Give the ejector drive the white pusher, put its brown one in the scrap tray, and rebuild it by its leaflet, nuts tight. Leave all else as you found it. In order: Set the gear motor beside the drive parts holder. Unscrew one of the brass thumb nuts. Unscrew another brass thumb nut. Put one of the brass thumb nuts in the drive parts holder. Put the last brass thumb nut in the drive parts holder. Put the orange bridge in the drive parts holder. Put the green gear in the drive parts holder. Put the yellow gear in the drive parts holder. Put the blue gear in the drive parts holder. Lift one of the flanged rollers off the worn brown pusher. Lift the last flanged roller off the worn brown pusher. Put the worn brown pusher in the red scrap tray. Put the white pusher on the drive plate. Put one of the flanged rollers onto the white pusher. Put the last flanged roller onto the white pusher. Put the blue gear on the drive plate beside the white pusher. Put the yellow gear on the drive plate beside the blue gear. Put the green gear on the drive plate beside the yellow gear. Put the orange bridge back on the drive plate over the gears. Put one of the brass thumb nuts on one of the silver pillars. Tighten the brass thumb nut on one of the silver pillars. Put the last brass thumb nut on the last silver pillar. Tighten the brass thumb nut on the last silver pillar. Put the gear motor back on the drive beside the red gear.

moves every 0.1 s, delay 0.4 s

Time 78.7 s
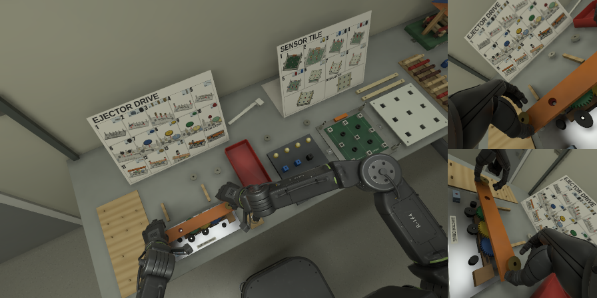C566 R504716298500600500412500548024t515512605i513561605m506537562r492534555l482533550e596656303 L454716272500600500545500411035t510486605i520439605m505439605r492466555l482467550e459660177

R484499479 L472500491m499507499
R474499496i502490500 L476499511t499501500i499505500m500506499
R477498512 L490498524i499507500m500501500
R491500522i500498500 L506499525i500502500
R505500526i500501500 L519500520m500499500
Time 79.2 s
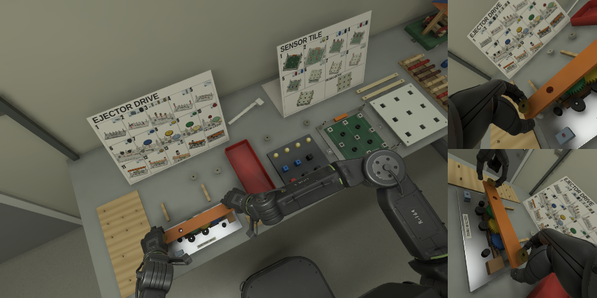C566 R507717292500600500412500548022t512518604i511568606m506537562r492534555l482533550e598654304 L451716265500600500544500410034t513482604i521433606m505437606r492466555l482467550e461664169

R511499527 L525499517
R519499519t494502500e518499509 L528498506t506497500
R531500505t491506500e523493510 L531499490t510493500
R527500490t490510499 L519499479t509491500
R512500478t497504500 L499499476t502497500
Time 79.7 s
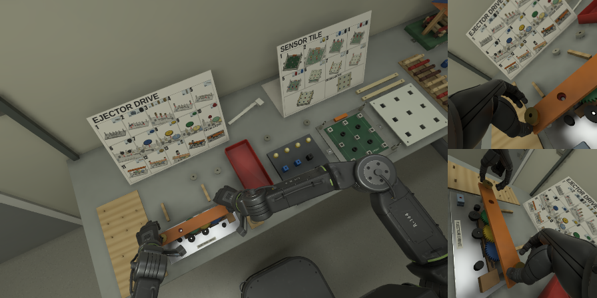C566 R501716295501600500412501547022t520514605i513560605m506537562r492534555l482533550e594656302 L449716271500600500545500411035t506486604i520439605m505439605r492466555l482467550e459661175

R497498472t500501500 L481499477t499500500
R491499471t502499500 L472500478
R483499479 L471501491t498501500m499507499
R473499495i502490499 L475500511m499507498
R477498512i501492499 L489499523i498507499m500502499
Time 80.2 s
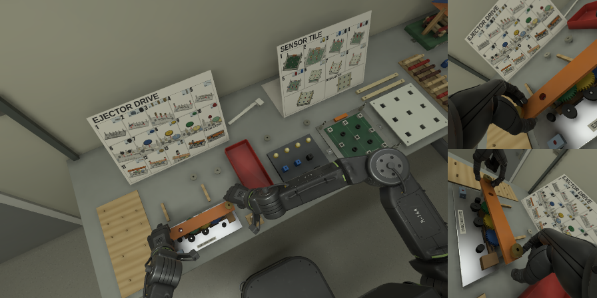C566 R509716296500600500412500548019t511519604i512564606m506537562r492534555l482533550e601654305 L456716268500600501545500410032t515481604i520439605m506435606r492466555l482467550e460663172

R492500522i500498500e497504499 L507499525i499502500
R506500526i500501500e509501505 L520499520m500498501
R511499527e513501507 L525498517i500499500
R519499518t494502500e518500509 L528498506t506498500
R531500505t491506499e525495511 L531498490t510494500
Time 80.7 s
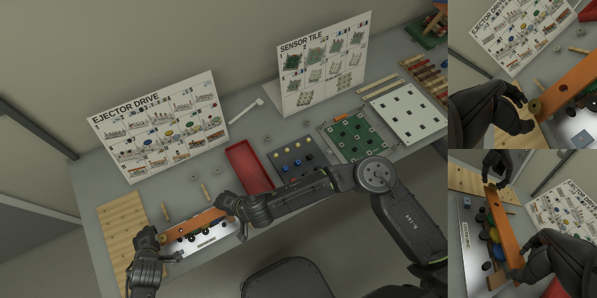C566 R500716293501600500412501547018t513518604i513559605m506537562r492534555l482533550e593656301 L447716269501600500545500411030t512482604i520440605m505440605r492466555l482467550e459662174

R527501490t490510499e517494507 L519499479t509491500
R511500478t497504499e501496500 L498499476t502497500
R497498472t501500500e490498495 L481499477t499500500
R491499471e483499492 L472500478
R484499479i502494500 L472500491t498501500m499507498
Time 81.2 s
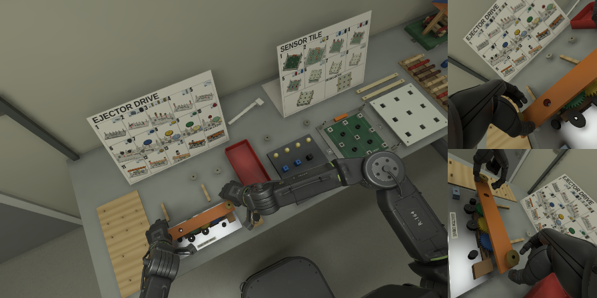C566 R507716299500600500412500548020t513516604i513561605m506537562r492534555l482533550e599655304 L456716271500600500545500411033t513484604i520439605m505439606r492466555l482467550e459662176

R474499495i502490500 L475499511i499505500m499507498
R477498512i501492499 L489498524i499508499m500502499
R491500522i500498500 L506499525i500503500
R505501526i500501500 L520500520i500501500m500499501
R511499527 L525499517i500499500
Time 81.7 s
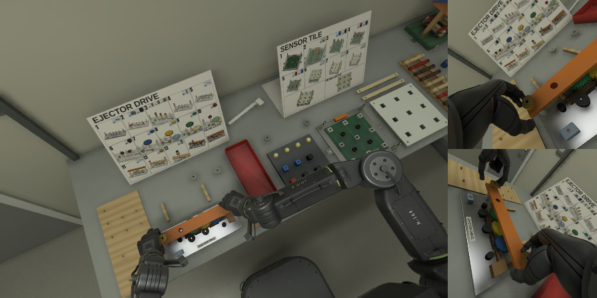C566 R505716290500600500412500548020t513518604i513563605m506537562r492534555l482533550e597654303 L449716264501600500545500411033t513482604i520435606m505439605r492466555l482467550e461665167

R519499518t494502500 L528498506t506498500
R531500505t491505500e525494511 L531499490t509494500
R528501490t490510499e518491507 L519499479t508491500
R512499479t497504499 L498499476t502497500
R497498472t500501500 L480498477t499500500
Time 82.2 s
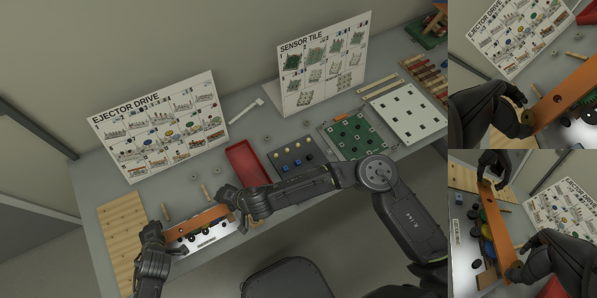C566 R502716297500600500412500547025t521511605i513561605m506537562r492534555l482533550e595656302 L451716272500600500545500411038t506489604i520440605m505439605r492466555l482467550e459662176

R491498470t502499500 L472500478t498501500
R483499478i502494500 L472500491m499507498
R473499495i502490499 L476500511m499506498
R477499512i501492499 L489499524i499507499m500501499e493487531
R492500522i500499500 L506499525i500502500e494486528
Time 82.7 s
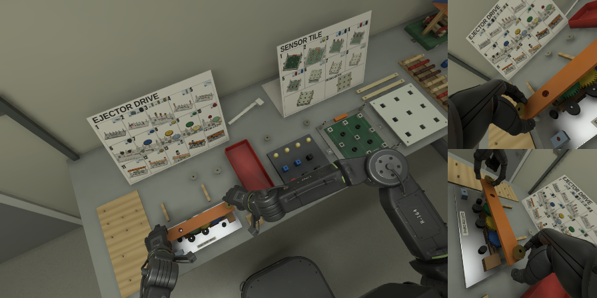C566 R507716293500600500412500548022t511518604i511569605m506537562r492534555l482533550e598654304 L453716266500600500544500410035t513482604i521435606m506434606r492466555l482467550e461665169

R506501526 L519499520e496489520
R511499527 L525498516e497493518
R519499518 L528498506t506497500
R530500505t491505500 L531499490t509493500
R527500490t491509499e517493507 L519499479t508491500m500500501
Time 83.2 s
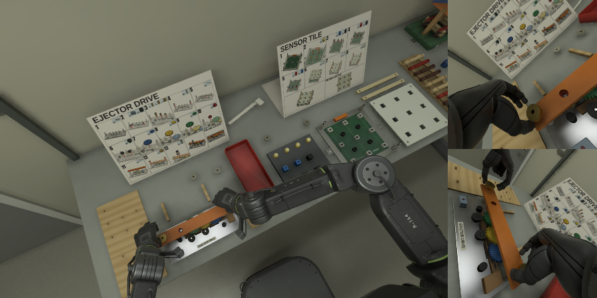C566 R501716295501600500412501548020t518516604i513560605m506537562r492534555l482533550e594656302 L448716271501600500545500411033t507485604i520439605m505439605r492466555l482467550e459661175

R512499479t497504500e502494500 L498499476t502497500
R497498472t501501500e488496494 L481498477t499500500
R491499470e483499492 L472500478
R483499479t502499500e479501490 L472500491m499507498
R474499496i502490499 L477500511m499506498
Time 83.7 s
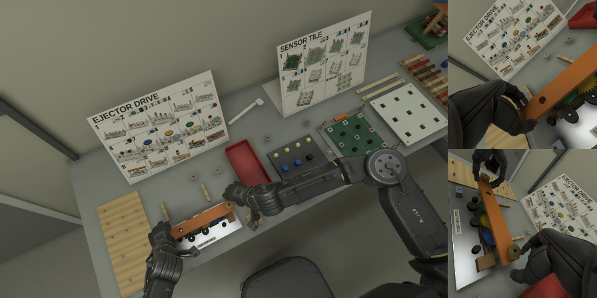C566 R509717297500600500412500548019t511518604i513561605m506537562r492534555l482533550e601655305 L457716269500600500545500411030t514481604i520439605m505439605r492466555l482467550e459662174

R477498513 L490499525i499506499m500501499
R492500522i500499500 L507499525m500499500
R506501526i499501500 L519499520i499500500
R511499527 L525498516i500499500
R511499516t495503499 L519498507t505497500
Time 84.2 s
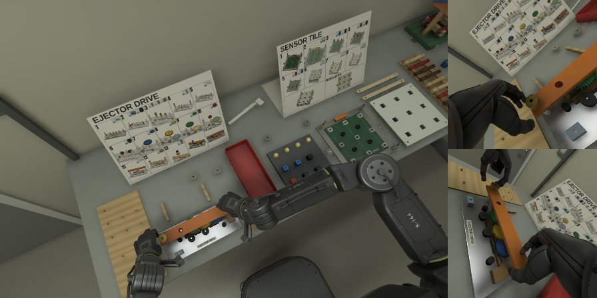C566 R502716290501600500412500548018t513518604i513560605m506537562r492534555l482533550e595654302 L447716266501600500545500411030t513482604i520439605m505440605r492466555l482467550e461664169

R510500499t494508499 L507499494t506492500
R508501486t497510499e502494500 L497500484t503492499
R506499483e499495499 Lt501494500
Rt500504500
Rt501503500 Lt499497500
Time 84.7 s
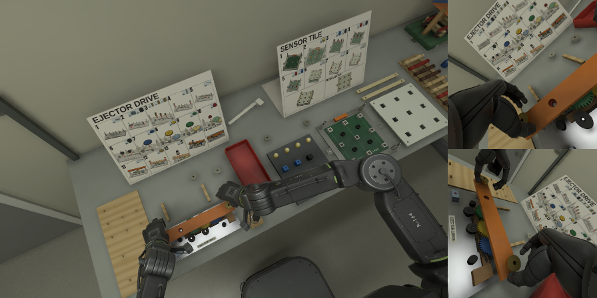C566 R504716299500600500412500548021t512515604i512561605m506537562r492534555l482533550e597656303 L453716273500600500545500411034t513485605i520439605m505439605r492466555l482467550e459661177

Rt502499500 Lt498501500
Rt502497500 Lt498503500
hold
hold
R501499499
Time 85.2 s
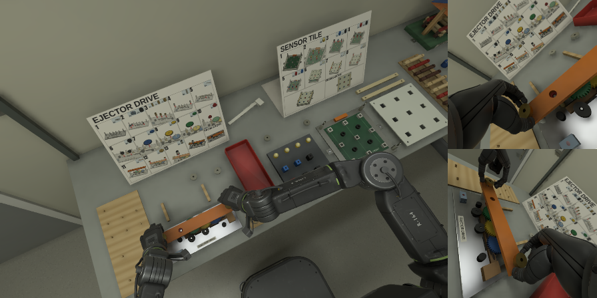C566 R505716295500600500412500548015t511521604i512561605m506537562r492534555l482533550e597655303 L452716268500600500545500411028t514480604i520439605m505439605r492466555l482467550e460663172

hold
R501499500 L501499499
R500497500 L501498499
R500497500500499501500
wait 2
R502499500500500500500
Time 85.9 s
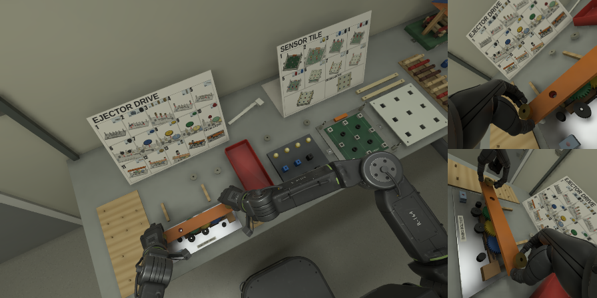C566 R505716295500600500412500548018t513518604i512561605m506537562r492534555l482533550e597655303 L452716269500600500545500411031t513482604i520439605m505439605r492466555l482467550e460663172

L501499499
hold
Rt500503500i500498500 Lt500497500i500502500m500503500
Rt500508500i500492500 Lt500491500i500508500m500508500
Rt500511500i501489500 Lt500489500i500511500m500511500
Rt500501500i500499500 Lt500497500i500506501m500505501
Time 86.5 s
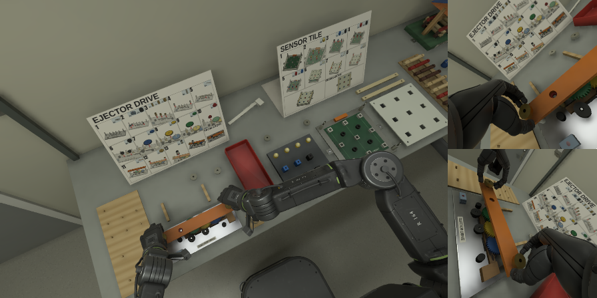C566 R504716295500600500412500547018t513518604i512561605m506537562r492534555l482533550e597655303 L452716268500600500545500411031t513482604i520439605m505439605r492466555l482467550e460663172

Rt501507498i502494498m500500499r500500499l500500499 Lt501495498i499500499m500500499
Rt501514495i502488495m500500497r500500497l500500498 Lt502487495i499503498m500502497r500500498l500500498
Rt501517495i502485495 Lt502481493i499506497m500505496l501500498
Rt502519495i502484495m500500497l501500498 Lt502483495r500500497
Rm500500497r500500498l501501498 Lt502483495i499508498m500507498l501500498
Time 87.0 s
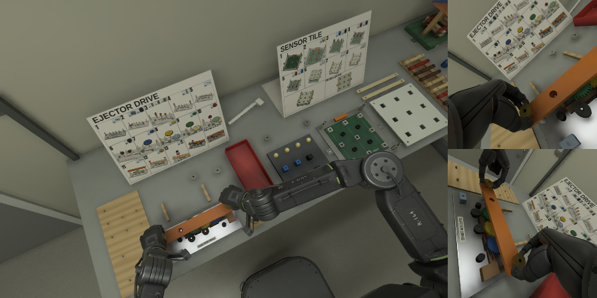C566 R504716295500600500412500547014t512521605i512557606m506537562r492534555l482533550e597654303 L452715268500600500545500411021t512478605i521444606m505445606r492466555l482467550e460663172

R501498500r500500498 L501497500r500500498
Rm500500497r500500498l500500498 Lr500500498l500500498
R501497500 L501496500r500500498l500500498
R501495500t501518494m500500498r499500498l500500498 L502495500
R501494499m500500498r499500498 L502493500r500500498l500500498
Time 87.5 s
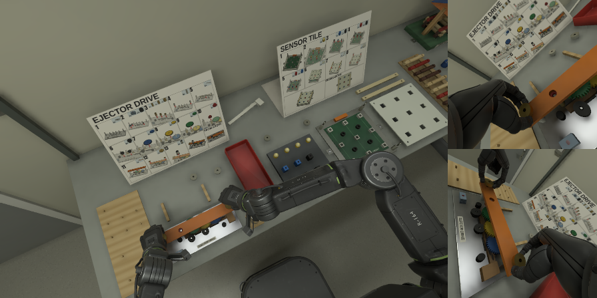C566 R504716295500600500412500547011t513522604i513555605m506537558r492534552l483533547e597655303 L452716268500600500545500411020t513476604i520443605m505445604r492466552l483467547e460663172

R501493499 L502492500
hold
Rm500501498r500501499l500501499 Li498508498r500499499l500499499
hold
hold
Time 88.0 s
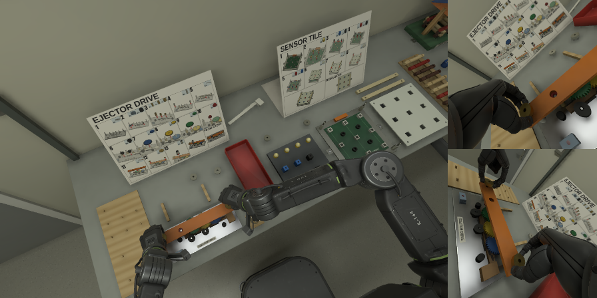C566 R504715295500600500412500547012t513522605i513555605m506537554r491534549l482533544e597654303 L452715268500600500545500411020t513476604i520444605m506445605r492467549l482467544e460663172

Lt501489497i499506498m499504498r500499499l500499499
Rr500501499l500501499
R503494505 L498494496
R505487512 L493488490m500504499r499499499
R509488526 L483488480
R513495540 L474494468
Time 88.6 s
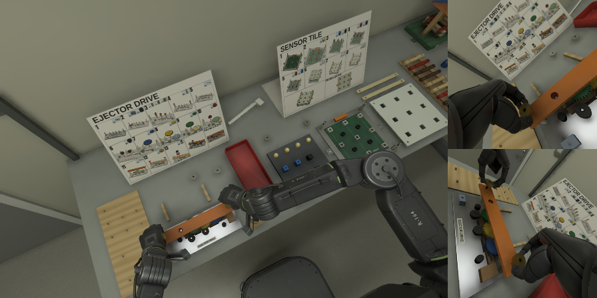C566 R504714295500600500412500547012t513523604i513556605m506538552r492535548l482534543e597654303 L452714268500600500545500411020t513476604i519443605m505445605r492466548l482466543e460663172

R514514543 L472511466
R511534534e508520506 L478530473t501488497i500507499r500499500
R507547520 L487544483t501486496i499508498m500506498
R504551510 L494548491t501484496i499509498
R502545503 L499542496t502484495m500507497
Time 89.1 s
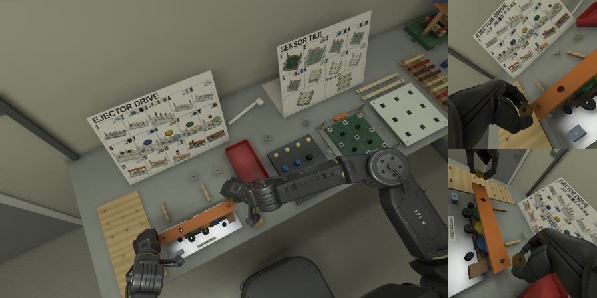C566 R506711302500600500412500547012t513523604i513556605m506538552r492535547l482535543e601653305 L447711263500600500545500411020t513476604i520443605m505445605r491464547l482465542e461664167

R502535500 L501532498
R502522499 L502520499i499510497
hold
hold
hold
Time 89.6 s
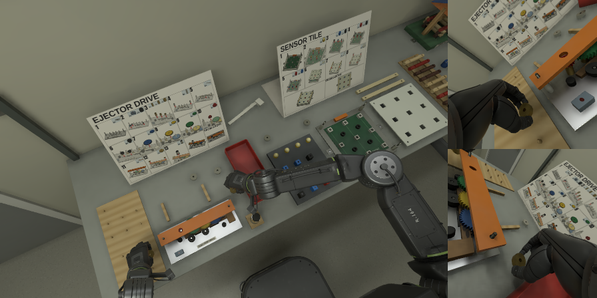C566 R509729311500600500412500547012t512523604i513556605m506538552r492535547l482535543e602664307 L441728256500600500545500411019t512476604i520443605m505445605r491464547l482465542e463668163

Rt502517495i502485495r500501500 Lt501485495i498509498m500506498
Rt501508498i501493498 Lt501493498i499504499m500503499
Rt500499500i501500500r500499500 L501499500t501500500i501500500m500499500
Ri500501500r500499500 Lt500501500i501499500
Rt500498500i500501500 Lt500501500i500498500m500498500
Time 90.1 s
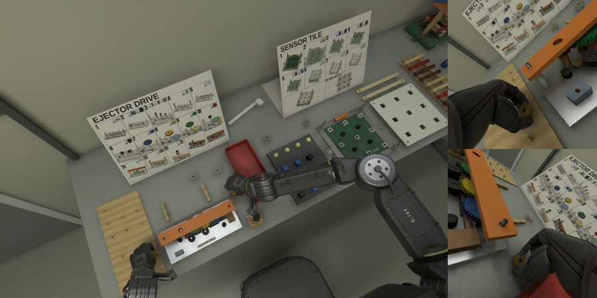C566 R509733311500600500412500547012t512523604i513556605m506538552r492535547l482535543e602666306 L441732256500600500545500411019t513476604i520443605m505445604r491464547l482465542e462668163

Rt500498500i500502500 Lt500502500i499498500m500498500
Rt500497500i500503500 Lt500503500i500497500m500497500
Rt500491500i500509500m500499504r500499502l500499501 Lt500510500i500491500m500491500r500500502l500501501
Rt501489500i500510500m500498506r500499505l500498504 Lt500512500i500490500m500489500r500502505l500502504
Rm500499507r500499504l500499503 Lr500501503l500501503
Rm499500506l501499505 Lm500495500r500502505l501501505
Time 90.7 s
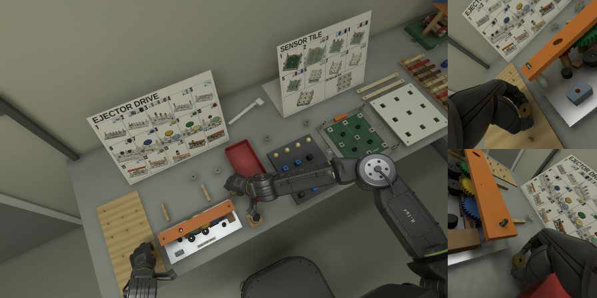C566 R509733311500600500412500547015t512520604i513558605m506538552r492535547l482535543e602666306 L441732256500600500545500411024t513478604i520441605m505443605r491464547l482465542e462668163

Rr500500502 Lr500500503
Ri500501500m500500503l501499503 Ll501500503
Rr500500502 Lr500500502
Rm500500501r500500502l500500501 Ll500500501
Rl500500501 Ll500500501
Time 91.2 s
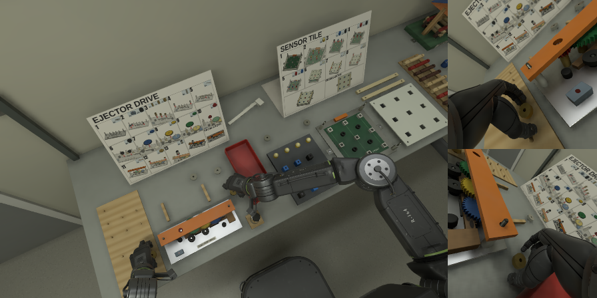C566 R509733311500600500412500547031t513509604i513569605m505537560r492534552l482533547e602666306 L441732256500600500545500411047t513491604i520430605m505431605r491466552l482467547e462668163

Rr500500502 Lr500501501
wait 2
R501491499 L501492499
R501479499 L501482499
R501462499e501477500 L502467500
R501447498e503467499 L504455502
R500444495498503502500 L513453510
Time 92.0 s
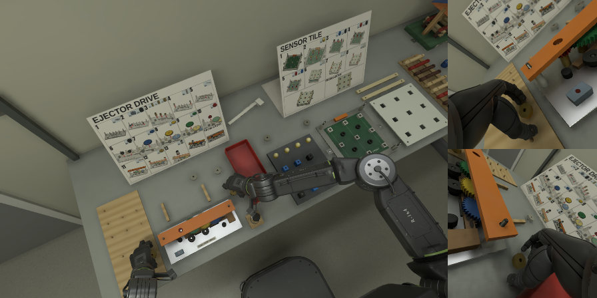C566 R509733311500600500412500547032t513508604i513570605m505537562r492534556l482533550e602666306 L441732256500600500545500411048t513491604i520430605m505431605r492467555l482467550e462668163

R498452490496507504500 L526460520
R497468487492511507500 L539471530
R497480487490515509500 L546481536
R497489486489517511500 L548488537e490482539
R497494485489518512500 L547492536
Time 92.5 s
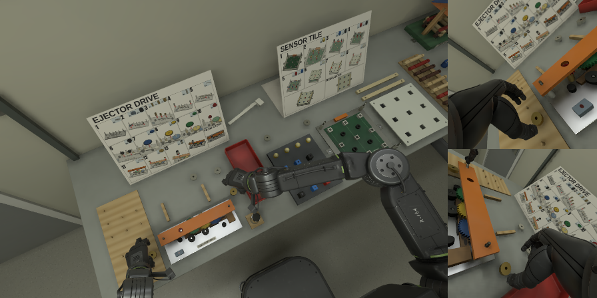C566 R508715309498600499413499550032t513508604i513570605m505537562r492534556l482533550e604656306 L444716259500600500545500411048t513491604i520430605m505431605r492467555l482467550e463667163

R497497484488518512500 L539498529500500500500
R496498483488518512500 L529507520
R496499483488518512500 L517510511
R496501484488519512500 L509508505
R497501486488518512500
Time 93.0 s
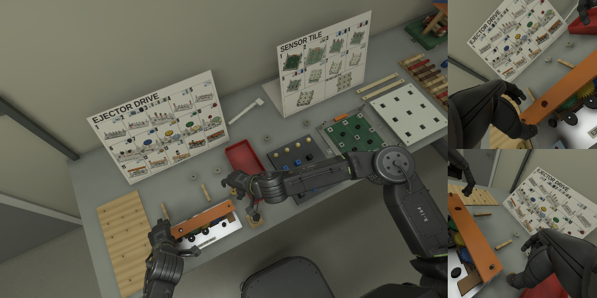C566 R506710304484598488425496566032t513508604i513570605m505537562r492534556l482533550e605655307 L460711272500600500545500411048t513491604i520430605m505431605r492467555l482467550e459662174

R499503488488518512500
R499507489491515510500e498516500
R498514488
R497515489
hold
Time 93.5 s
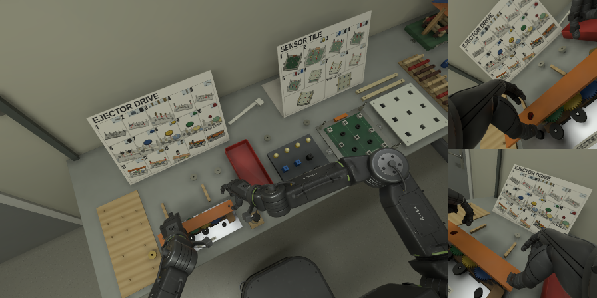C566 R504710298464591479445498584032t513508604i513570605m505537562r492534556l482533550e606661308 L466714276500600500545500411048t513491604i520430605m505431605r492467555l482467550e458660181

hold
L501499499
R502500499
hold
hold
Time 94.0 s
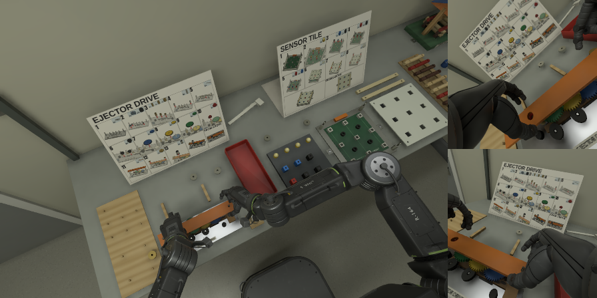C566 R502714294455587478455500589032t513508604i513570605m505537562r492534556l482533550e604667307 L466714276500600500545500411048t513491604i520430605m505431605r492467555l482467550e458660181

R501500500 L501500500
R501506500 L501506500
R501513500499500500500 L501513500
R501516500 L501515500
R502514500 L501513500
L501508500
hold
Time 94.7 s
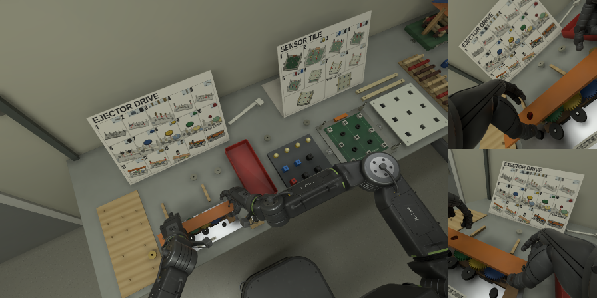C566 R502715294455587478455500589032t513508604i513570605m505537562r492534556l482533550e604667307 L466715276500600500545500411048t513491604i520430605m505431605r492467555l482467550e458660181

R501501499
hold
hold
hold
Rt500506500i500494500 Lt500494500i500506500m500505500
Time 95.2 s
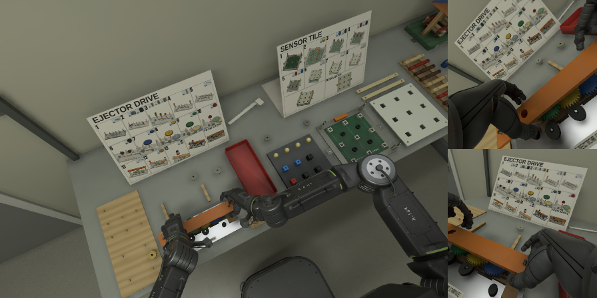C566 R502720294455586477455500589032t513508604i513570605m505537562r492534556l482533550e604671307 L465719276500600500545500411048t513491604i520430605m505431605r492467555l482467550e458661182

Rt500512500i500489500 Lt500488500i500511500m500511500
Rt500512500i500488500 Lt500488500i500512500m500511500
Rt500511500i500490500 Lt500498500i500505500m500505500
Rt500503499i501496499r500500499 Lt500496499i499500499m500499499r500500499
Rt500508498i501491498m500500497r500500498l500500498 Lt501490498i499502499m500501499r500500498l500500498
Rt501514497i502486496r500500497 Lt501485497i499504499m500503499r500500497
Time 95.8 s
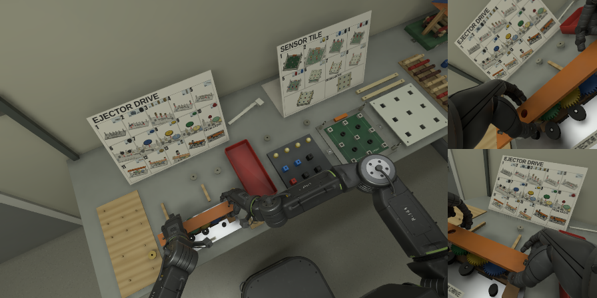C566 R502720294455586477455500589025t513513604i513565605m505537562r492534556l482533550e604671307 L465720276500600500545500411039t513487605i520435605m505435605r492467555l482467550e458661182

Rl501500498 Lm500504499l501500498
R502498500t501516497i502484497m500500497r500500498l501500498 L501498500t501485497i499508499m500507498r500500498l501499498
R502495500r500500498 L501496500t501485497r500500498
R502490500m500500497r500500498l500500498 L501490500r500500498l500500498
R501483500m500500497r500500498l500500498e498487500 L502483500r500500498l500500498
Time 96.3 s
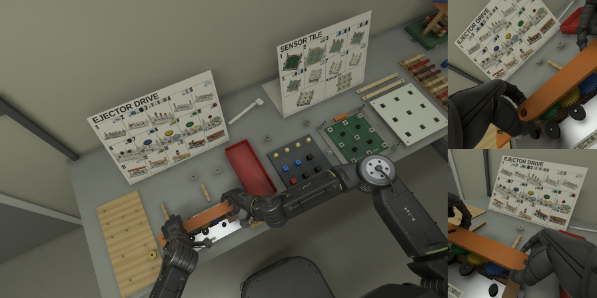C566 R502720294455586477455500589021t513516604i513561605m505537560r492534553l482533548e604671307 L466720276500600500545500411034t513484604i520438605m505437605r492467553l482467548e458661182

R499477502 L500476502r500500498
R496472507m500500498r500500498l500500498 L496472507
R491476516 L491476516t501484497r500499498l500500498
R485486525i501485496m500501498r500501498l500501499 L485486526e499488524
R481496531 L480495532e499490531
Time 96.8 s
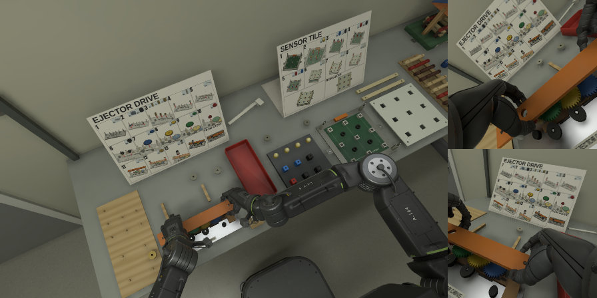C566 R502716294455586477455501589021t513516605i513561606m505537555r492533550l482533545e604668307 L466716276500600500545500411034t513484604i520439605m505438605r492467550l482466545e458660182

R479501534500501500500 L478501535500500501500e500491534
R479507534 L478507534r500499499l500499500e501496535
R481515532r499501499l500501499 L480514531e502499534
R485524525 L484523525e502504529
R491533517 L490532517e502507523
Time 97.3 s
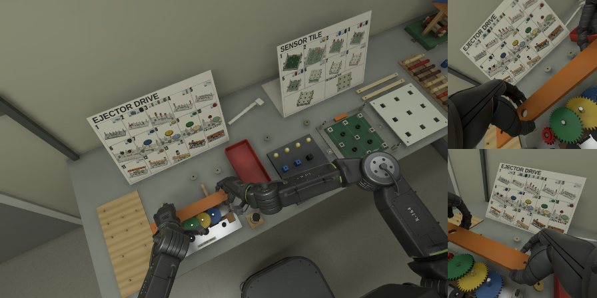C566 R497711302456586477455501589021t513516605i512561605m505538553r492534548l482534544e602665306 L460710284501600499545499411033t513484604i520438605m505438605r492466548l482466543e458657188

R496537509 L495537509
R499539503 L498538503
R501534500e496518495 L500533500
R502527499 L501527498
R502518500 L502518498
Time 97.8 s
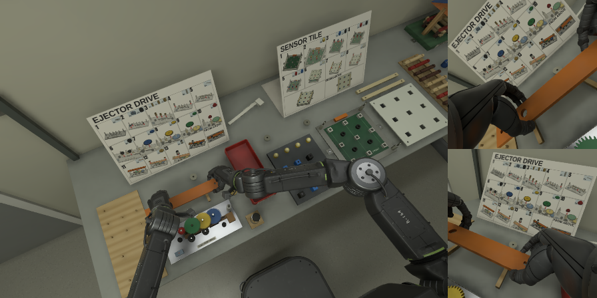C566 R490719313456587477455501589021t513516605i512561605m505538553r491535547l482535543e596669304 L453719296500600499545499411033t512484604i520438605m505438605r492465547l482465543e459657200

R502510500
R502504500 L501503499
hold
hold
Rt501512498i502488498r500501500 L501500500t501488498i500506499m500505499r500499499
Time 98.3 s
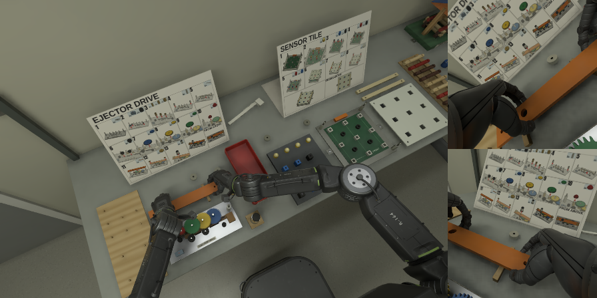C566 R489731314455586477455501589021t513516605i512561605m505538553r491535547l482535543e594676302 L453731296500600500545500411033t512484604i520438605m505438605r492465547l482465543e459661203

Rt500504499i500496499 Lt500496500i500502500m500502500r500499500
Rt500499500i500501500r500499500 Lt500501500i500499500m500499500r500501500
Rt500499500r500499500 Lt500501500i500498500r500501500
Rt500498500i500502500 Lt500501500i500498500m500498500
Rt500498500i500502500 Lt500502500i500497500m500497500
Rt500495500i500506500m500500501r500500501l500500501 Lt500505500i500494500m500494500r500500501l500500501
Rt499495500i500506500m500499505l501498502 Lt500511500i500489500m500489500r500501503l500501503
Rm500500505r500499505l500498504 Lt500511500i500489500m500489500
Rm500500505r500499504l500499503 Lr500501505l501502503
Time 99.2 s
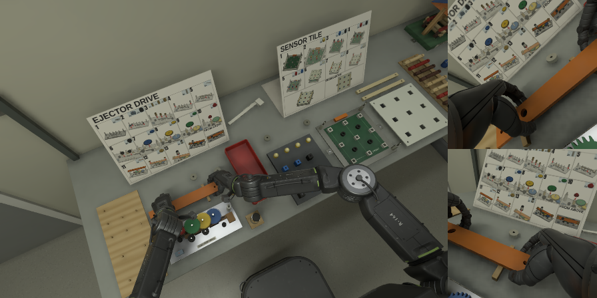C566 R489732314455587477456501590025t513513605i512563605m505538553r491535547l482535543e594677302 L453731296500600500545500411038t513487605i520436605m505436605r492465547l482465543e459662204

Rt500500499m500500505l500500502 Lr500500504l501501503
Rt500501500r500500502l500500501 Lt500501500
Rl500500501 Lr500500503
Rr500500502l500500501 Ll500500501
Rm500500501r500500502l501500501 Ll500500501
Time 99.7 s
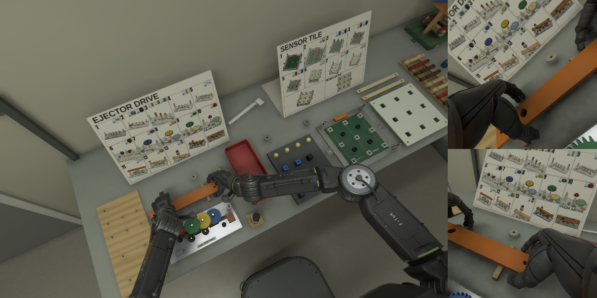C566 R489732314455586477456501590032t512508605i512570605m505537559r492534552l482533547e594677302 L453731296500600500545500411062t512498605i520424606m505424605r492466552l482467547e459662204

Rl501500501 Ll500500501
Rr500500502l500500501 Ll500500501
Rr500500501l500500502
R501497499 L501497499
R501486499 L501488499
R503472500 L502476499500501500500
R513457502 L506466496500503500500
R525448505e527470515 L511463492500506500500
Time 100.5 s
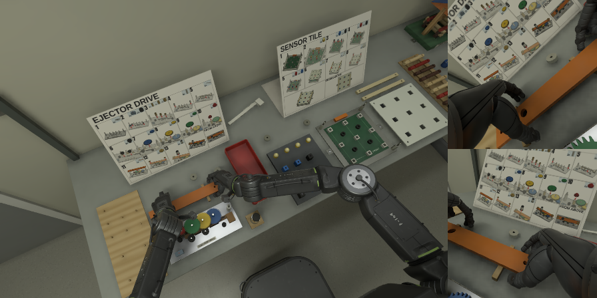C566 R489732314455586477456501590031t513509605i512570605m505537562r492534555l482533550e594677302 L453731296500600500545500411063t512499605i520423606m505423605r492466555l482467550e459662204

R541449509e540469519 L516470488500512500500e499493490
R553454513e551471520 L519481486500517500500e499494484
R561461515e559475518 L521490484500521500500e499498483
R565465516e564478514 L523494483500523500500e499501482
R568470517500498500500e567481509 L525496482500523500500
